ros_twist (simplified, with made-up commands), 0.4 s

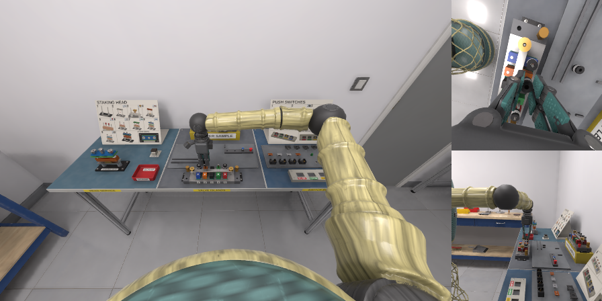R 699 2 108, 1 0 -100, 99 -16 1, 19. Head -10 42. Camera 133 -14 680, 73 -13 -67, -17 -99 0

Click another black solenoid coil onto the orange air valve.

twist: {linear: {x: 0.002, y: 0.002, z: -0.016}, angular: {x: 0.00, y: 0.00, z: 0.00}}
gripper: {position: 0.011}
head: {pan: 0.00, tilt: 0.00}
